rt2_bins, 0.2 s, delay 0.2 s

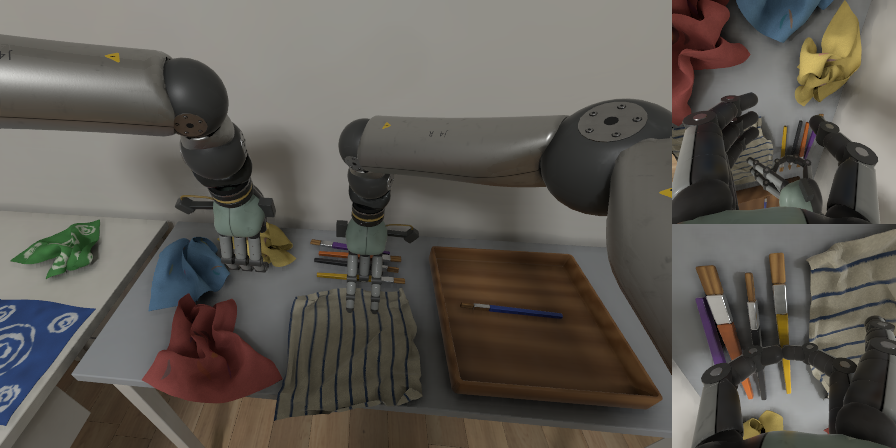R 597 -10 20, -5 -1 -100, -100 1 5, 0, tips 0 -10 128, 23 91 138, 0 5 130, -23 96 135. L 552 191 132, 26 1 -97, 97 -2 26, 60, tips 0 40 145, 23 -38 147, 0 -38 147, -23 -38 147. Base. Camera 140 9 551, 75 7 -66, 9 -100 0

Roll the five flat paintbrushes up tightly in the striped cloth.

0 128 128 136 128 128 128 255 128 128 128 128 128 128 128 128 128 128 128 128 128 128 128 128 128 128 133 128 128 128 128 128 128 128 128 128 128 128 128 128 128 128
